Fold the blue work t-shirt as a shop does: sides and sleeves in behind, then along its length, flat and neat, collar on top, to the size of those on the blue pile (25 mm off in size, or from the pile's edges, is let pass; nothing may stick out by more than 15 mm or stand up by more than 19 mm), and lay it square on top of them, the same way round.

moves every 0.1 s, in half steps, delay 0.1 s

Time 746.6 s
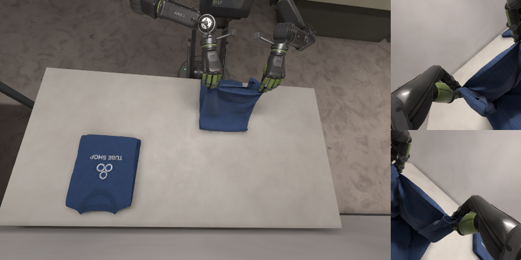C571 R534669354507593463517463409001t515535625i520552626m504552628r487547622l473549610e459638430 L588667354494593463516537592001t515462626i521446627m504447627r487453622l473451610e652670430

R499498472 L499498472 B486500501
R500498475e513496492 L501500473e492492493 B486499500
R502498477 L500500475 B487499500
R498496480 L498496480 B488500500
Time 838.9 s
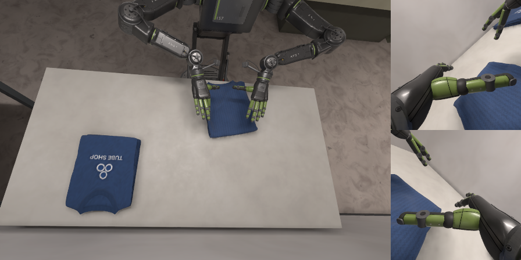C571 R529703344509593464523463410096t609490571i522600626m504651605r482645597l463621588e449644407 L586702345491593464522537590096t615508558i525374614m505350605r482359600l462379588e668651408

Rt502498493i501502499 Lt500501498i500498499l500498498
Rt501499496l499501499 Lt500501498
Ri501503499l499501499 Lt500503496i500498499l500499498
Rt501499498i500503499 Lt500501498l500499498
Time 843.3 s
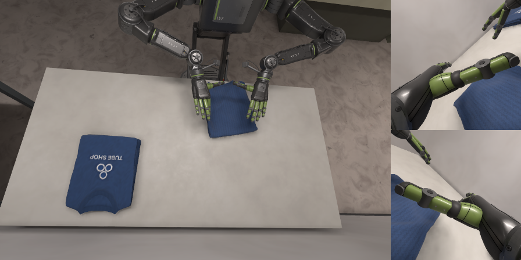C571 R529703344509593464523463410096t623506535i523604625m504651605r482645597l462622587e449644407 L586702345491593464522537590096t623497533i526365606m505350605r482359600l462375583e668651408

Li500497497
Ri500503499l500501498
Ri500503499l499501498 Li500497497
Li500497497
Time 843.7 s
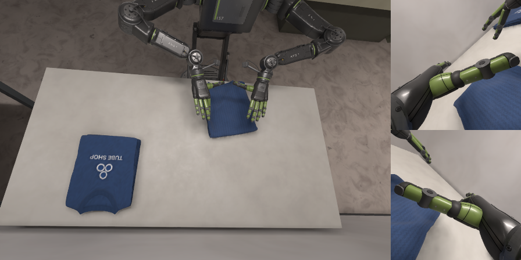C571 R529703344509593464523463410096t623506534i523603625m504651605r482645597l462623585e449644407 L586702345491593464522537590096t623497533i526362603m505350605r482359600l462375583e668651408

Rl500502498
Ri500502499l500502498 Li500498498
hold
Rl499501498
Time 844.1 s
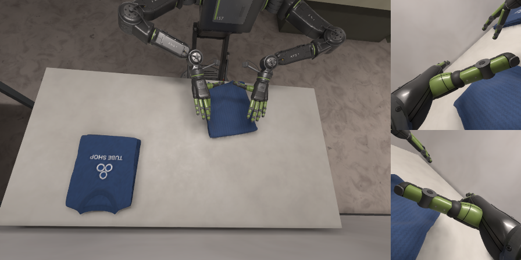C571 R529703344509593464523463410096t623505534i523603625m504651605r482645597l462624584e449644407 L586702345491593464522537590096t623497533i526359600m505350605r482359600l462375583e668651408

Ri500503499 Li500499499
Ri498503499
Ri499503499l500502498 Li501499499
Ri501502499l500502498 Li501499498
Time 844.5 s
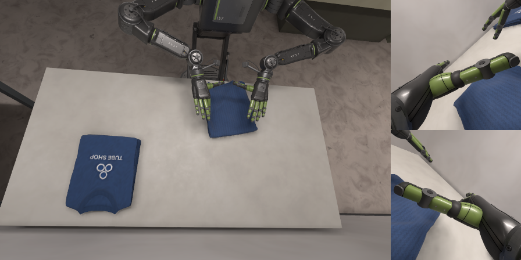C571 R529703344509593464523463410096t623505534i522603625m504651605r482645597l461623586e449644407 L586702345491593464522537590096t623497533i526357599m505350605r482359600l462375583e668651408

Ri501502499
Rl500501499 Li500498498
Ri500503499 Li500498498
Ri500503499
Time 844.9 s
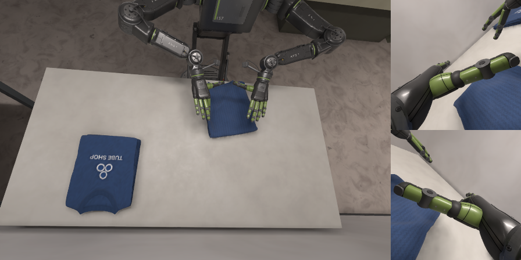C571 R529703344509593464523463410096t623505534i523601626m504651605r482645597l461625583e449644407 L586702345491593464522537590096t623497533i527358599m505350605r482359600l462375583e668651408

Li500498498
hold
hold
Li500498498
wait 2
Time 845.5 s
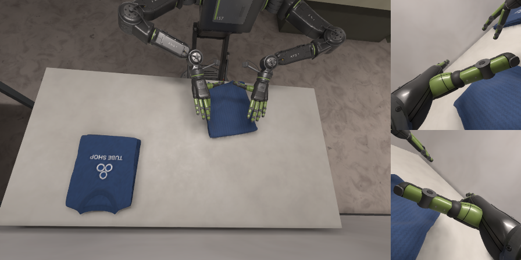C571 R529703344509593464523463410096t623505534i522602625m504651605r482645597l461625583e449644407 L586702345491593464522537590096t623497533i527355596m505350605r482359600l462375583e668651408

Li500501501
hold
Li500502502
Li500502502
Li500502502
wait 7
Ri499502499m500496504
Ri500502499
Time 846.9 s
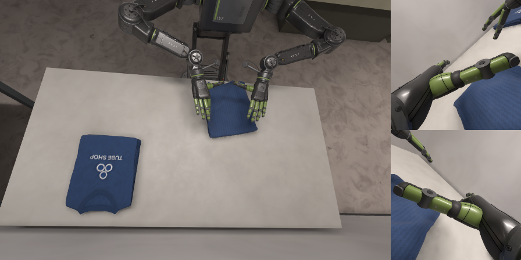C571 R529703344509593464523463410096t623505534i522602625m504650606r482645597l461625583e449644407 L586702345491593464522537590096t623497533i527358599m505350605r482359600l462375583e668651408

Rm500495504
Ri501502499m500495504
Rm500495504
Ri500503499m500495504
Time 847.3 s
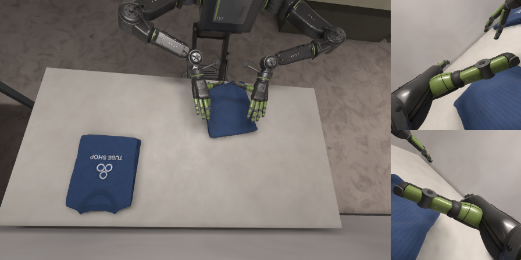C571 R529703344509593464523463410096t623504533i522599626m505643611r482645597l461625583e449644407 L586702345491593464522537590096t623497533i527358599m505350605r482359600l462375583e668651408

Ri500503500
hold
Ri500502499
Ri500503499
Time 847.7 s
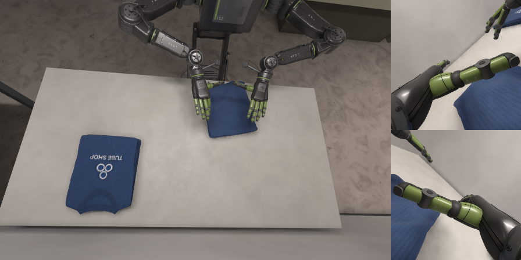C571 R529703344509593464523463410096t623504533i522602625m505640614r482645597l461625583e449644407 L586702345491593464522537590096t623497533i527358599m505350605r482359600l462375583e668651408

Ri501505498
hold
Ri499498500
Ri498495501
Ri498495501
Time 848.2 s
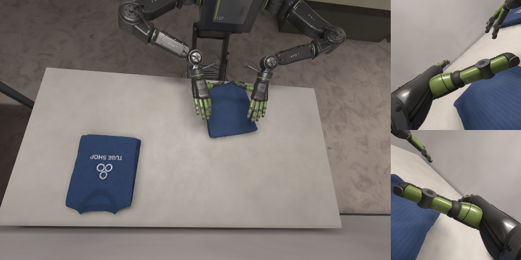C571 R529703344509593464523463410096t623504533i522604624m505640614r482645597l461625583e449644407 L586702345491593464522537590096t623497533i527358599m505350605r482359600l462375583e668651408

Ri499496501
Ri500496501
hold
hold
Ri500499500
hold
Ri500499500
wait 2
Ri500506499m500505496
Ri501506499
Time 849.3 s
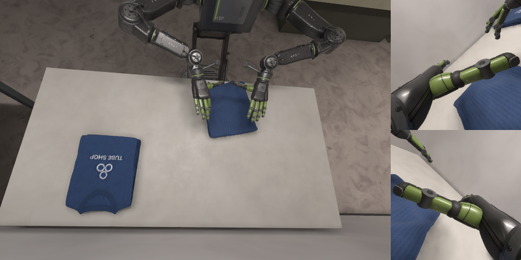C571 R529703344509593464523463410096t623504533i521596626m505640614r482645597l461625583e449644407 L586702345491593464522537590096t623497533i527358599m505350605r482359600l462375583e668651408

Ri502505499m500505496
Ri502505499m500505496
Ri501505498m500504496
Ri501505498m500504496
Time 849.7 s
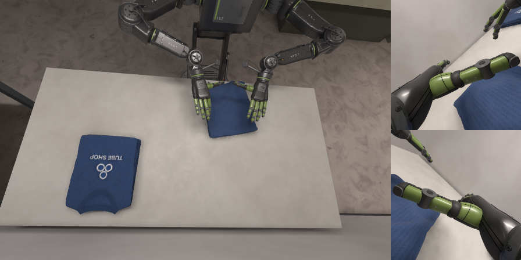C571 R529703344509593464523463410096t623504533i523605624m504647608r482645597l461625583e449644407 L586702345491593464522537590096t623497533i527358599m505350605r482359600l462375583e668651408

Ri500505498
Ri500505498
Ri500505498
Ri501505498
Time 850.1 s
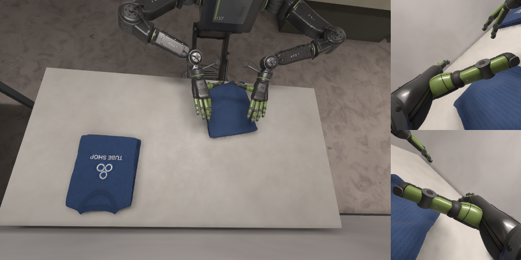C571 R529703344509593464523463410096t623504533i523611621m504650605r482645597l461625583e449644407 L586702345491593464522537590096t623497533i527358599m505350605r482359600l462375583e668651408

Ri501505498
Ri501505497
Ri500505498
Ri500505497
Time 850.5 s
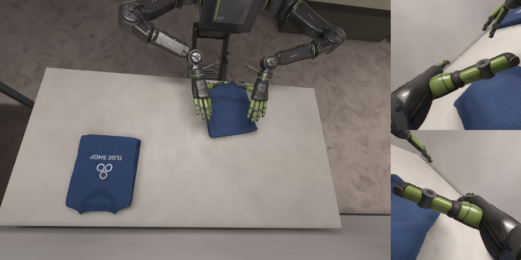C571 R529703344509593464523463410096t623504533i524617619m504650605r482645597l461625583e449644407 L586702345491593464522537590096t623497533i527358599m505350605r482359600l462375583e668651408

Ri500504498
Ri500502499
Ri500502499
Ri500502499
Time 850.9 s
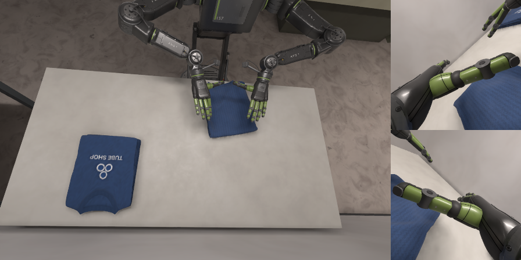C571 R529703344509593464523463410096t623504533i524621617m504650605r482645597l461625583e449644407 L586702345491593464522537590096t623497533i527358599m505350605r482359600l462375583e668651408

Ri500502499
hold
Ri500502499
Ri500502499
Ri500502499
Ri500502498
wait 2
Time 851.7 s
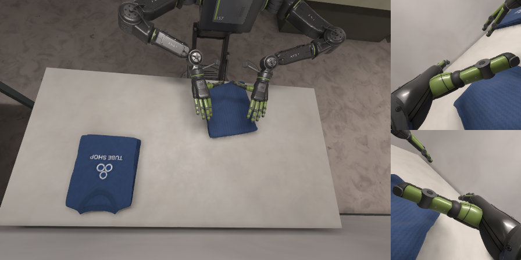C571 R529703344509593464523463410096t623504533i524625614m504650605r482645597l461625583e449644407 L586702345491593464522537590096t623497533i527358599m505350605r482359600l462375583e668651408

Ri501503497
Ri500505496
Ri501505497
Ri501505496
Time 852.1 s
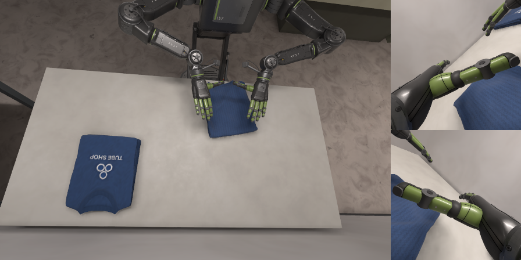C571 R529703344509593464523463410096t623504533i525629610m504650605r482645597l461625583e449644407 L586702345491593464522537590096t623497533i527358599m505350605r482359600l462375583e668651408

hold
hold
Ri500504496
Ri500504496
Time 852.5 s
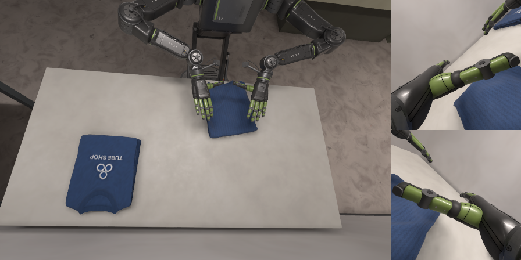C571 R529703344509593464523463410096t623504533i526633607m504650605r482645597l461625583e449644407 L586702345491593464522537590096t623497533i527358599m505350605r482359600l462375583e668651408

Ri500504496
Ri500504496
Ri501504496
Ri501504496
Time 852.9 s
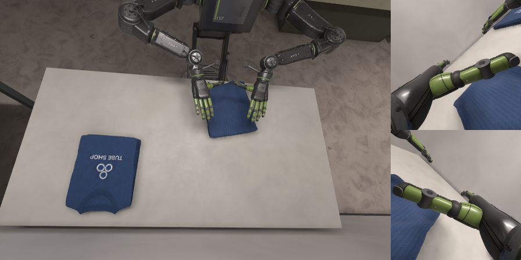C571 R529703344509593464523463410096t623504533i526638602m504650605r482645597l461625583e449644407 L586702345491593464522537590096t623497533i527358599m505350605r482359600l462375583e668651408

Ri501503496
Ri500503497
R502500501i500501499 L501500503500498500500
R510508495500498500500 L508508503
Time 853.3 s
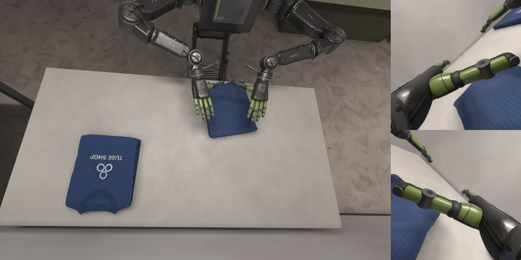C571 R529703344509593464523462410096t623504533i527643597m504650605r482645597l461625583e449644407 L586702345491593464522537590096t623497533i527358599m505350605r482359600l462375583e668651408

R517518489500496500500i500500499 L512518502498496499500
R522524485500494500500i500501499 L517524500498494499500
R527528484498494499500i500501500 L519528500500494500500e501510503
R528530482498494499500i500499501 L521530501500492500500
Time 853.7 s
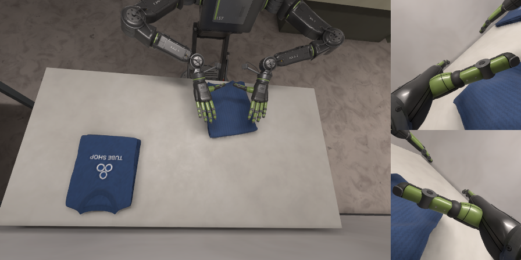C571 R534709340511593464527462411096t623504533i527644596m504650605r482645597l461625583e453648404 L590708345493593463518538591096t623497533i527358599m505350605r482359600l462375583e669654409

R528532482500492500500i500499500 L521530501498492499500
R526534481498492499500i500501498 L520534503500492500500
R528536482498492499500i500501499e526522481 L518538502500492500500e501516503
R524538485498490499500i500499501e525520483 L516538502498490499500e497526501
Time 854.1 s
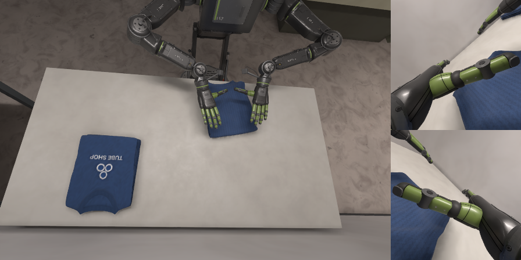C571 R540717336513592464532462413096t623504533i527644596m504650605r482645597l461625583e459653399 L594715344495593463512538592096t623497533i527358599m505350605r482359600l462375583e670658410

R520538486498490499500i500499501 L515538501498490499500e497530501
R515540488500490500500 L510540501500490500500e494528498
R513538492498490499500i500500501m500501500 L508538501497490501500e489522494
R508538496498492499500 L504540501498492499500e489524494
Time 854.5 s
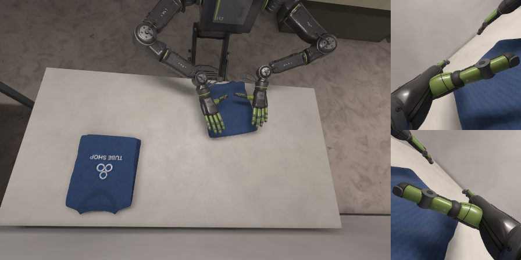C571 R543725333515592465538462416096t623504533i527643597m504650605r482645597l461625583e463658397 L597723344497592462506539592096t623497533i527358599m505350605r482358600l462375583e668664410

R502538501i500501500m500501499 L501538503500496500500e487526495
R499540502501498498500 L499538502500498500500e489522496
R499540502i500501498 L499540504
R499536502i500501498 L499536504
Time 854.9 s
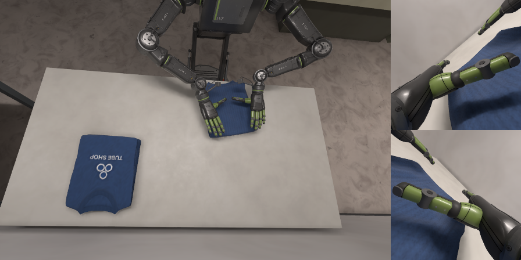C571 R544734333517592465541461417096t623504533i527644597m504652604r482645597l461625583e464665398 L597732344498592461503539592096t623497533i527358599m505350605r482358600l462375583e666669409

R499530502 L499532502
R499524502i500502498 L499526502
R499522502i500502498 L501522503
R499518502 L499518502
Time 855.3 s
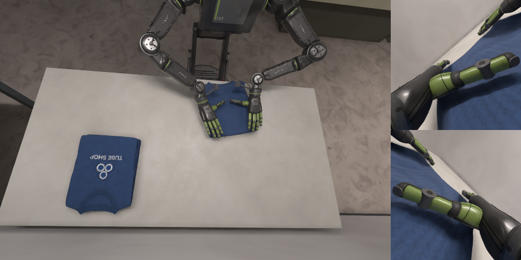C571 R544741333517592465540461417096t623504533i527643598m504652604r482645597l461625583e465671398 L597739344498592461503539592096t623497533i527358599m505350605r482358600l462375583e665673410

R499516502i500501498 L499514502
R499512502i500501498 L499512502
R500510500 L499510502
R502506501i500502498 L499508502
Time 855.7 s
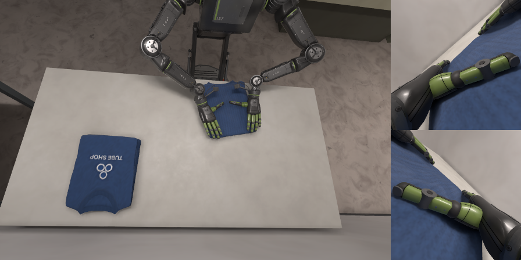C571 R544745333517592465540461417096t623504533i527643598m504652604r482645597l461625583e466673399 L597743344498592461503539592096t623497533i527358599m505350605r482358600l462375583e664675410

R501504503i500502498
L499502502
Ri500501498
hold
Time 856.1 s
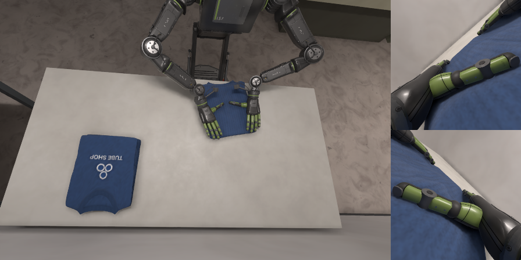C571 R544746333517592465540461417096t623504533i527644596m504652604r482645597l461625583e466674399 L597744344498592461503539592096t623497533i527358598m505349604r482358600l462375583e664676410

hold
Ri501502498
hold
R497498501
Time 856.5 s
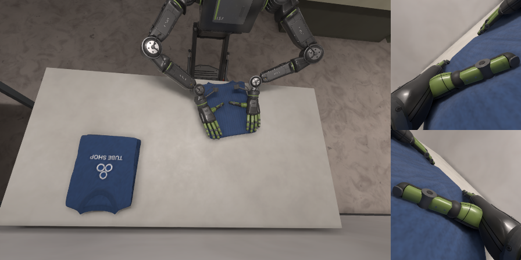C571 R544746333517592465540461417096t623504533i527644596m504652604r482645597l461625583e466674399 L597744344498592461503539592096t623497533i527358598m505349604r482358600l462375583e664676410

Ri500501498
hold
Ri499500500
Ri500498503
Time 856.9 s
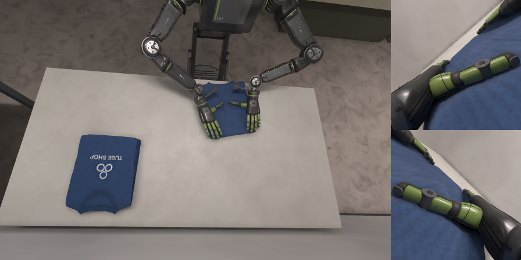C571 R544746333517592465540461417096t623504533i527646594m504652604r482645597l461625583e466674399 L597744344498592461503539592096t623497533i527358598m505349604r482358600l462375583e664676410

Ri500498503
R499500502i500499501 L502500501
R499502502i500501498 L502502501
R499502502i500501499 L499504502
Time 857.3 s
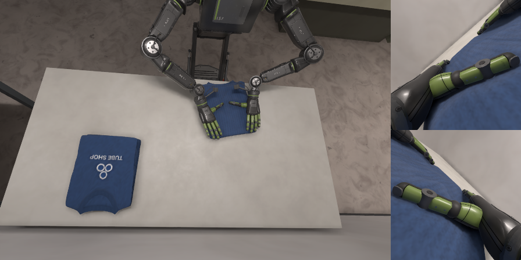C571 R544746333517592465540461417096t623504533i527644596m504652604r482645597l461625583e466674399 L597744344498592461503539592096t623497533i527358598m505349604r482358600l462375583e664676410

R500502500i500499501
L499502502
R499500502i499500500
Ri500499501
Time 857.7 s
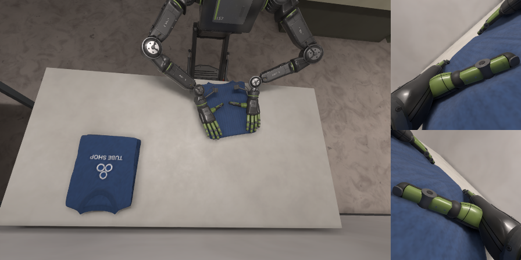C571 R544747333517592465540461417096t623504533i527645595m504652603r482645597l461625583e466675399 L597745344498592460503540592096t623497533i527358598m505348603r482358600l462375583e664676410

hold
R499496502 L499498502
R499492502e501490496 L499494502e498490493
R499484502e500482494 L499486504
R501476504 L499478504
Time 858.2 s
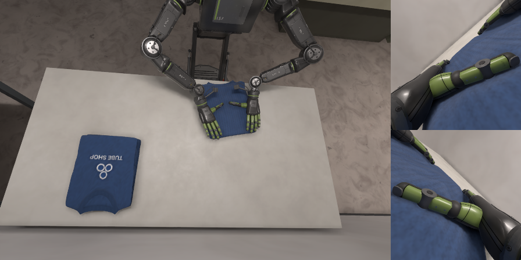C571 R544746333517592465540461417096t623504533i527644596m504652603r482645597l461625583e466673399 L597744344498592461503540592096t623497533i527358598m505349604r482358600l462375583e664675409

R498470506 L501470504
R498468506 L499466504
R499464504 L499464504
R499464504 L499464504
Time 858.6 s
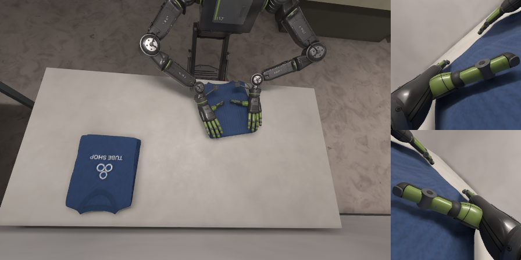C571 R544740333517592465540461417096t623504533i527643597m504652603r482645597l461625583e464668398 L597738345498592461503539592096t623497533i527358599m505349605r482358600l462375583e666672410

R499468504 L499466504
R499472504 L499470504
R499482504 L499482504
hold
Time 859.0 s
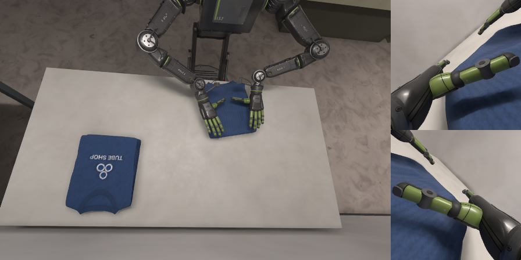C571 R543733334517592465540461417096t623504533i527643597m504652603r482645597l461625583e463665398 L597732345498592461503539592096t623497533i527358599m505349605r482358600l462375583e667669410

hold
hold
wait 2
B498500500
B497499500
